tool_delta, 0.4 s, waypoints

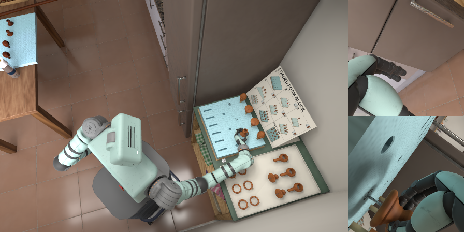R 385 1283 478, 62 25 75, -77 2 64, 23, tips 12 21 105, 20 56 106, 5 56 105. L -479 1524 558, -8 94 32, -74 16 -65, 81, tips 13 10 103, 18 -89 104, 3 -90 105. Base. Camera 2216, -3 91 42, 100 3 0

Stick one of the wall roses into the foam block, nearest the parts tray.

R505500501500500500485t500506499i500497500m500497499 L500500500500500500500 B500500500
